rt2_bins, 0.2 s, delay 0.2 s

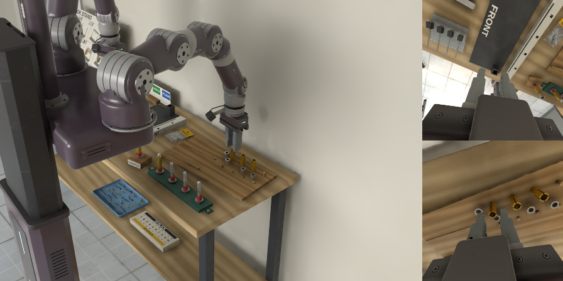R 528 -14 824, -1 0 -100, 0 -100 0, 27. L 320 421 982, 0 0 -100, 34 -94 0, 27. Base. Camera -435 -1180 1749, 51 69 -52, 80 -60 0

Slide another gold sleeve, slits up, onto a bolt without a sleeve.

0 128 128 120 128 128 128 182 128 128 128 128 128 128 182 128 128 128
